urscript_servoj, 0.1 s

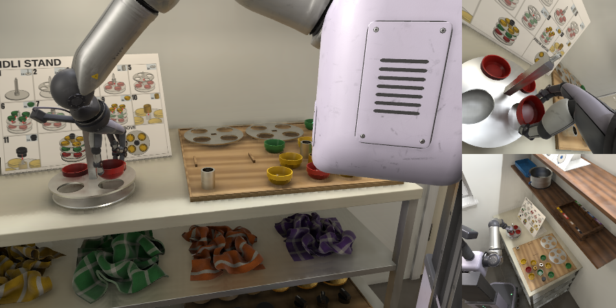R joints 118 -9 6 75 135 59 -51, 557 -166 80, -1 0 -100, 3 -100 0, 55, tips 13 6 104, 20 73 105, 5 73 106, -8 34 51. Torso joints 796. Base. Camera 91 471 384, 28 -89 -35, -95 -30 0
servoj([2.0592, -0.1518, 0.1073, 1.3079, 2.3488, 1.0347, -0.8974])
rq_move(82)
set_thumb([0.013, 0.006, 0.104])
set_index([0.020, 0.073, 0.105])
set_middle([0.005, 0.073, 0.106])
set_ring([-0.008, 0.034, 0.051])
set_torso([0.796])
set_base([0.000, 0.000, 0.0000])

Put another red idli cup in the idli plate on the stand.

servoj([2.0140, -0.1571, 0.1037, 1.2740, 2.3444, 1.0369, -0.8919])
rq_move(130)
set_thumb([0.014, 0.010, 0.104])
set_index([0.020, 0.070, 0.105])
set_middle([0.005, 0.071, 0.105])
set_ring([-0.008, 0.034, 0.052])
set_base([0.000, 0.000, 0.0002])
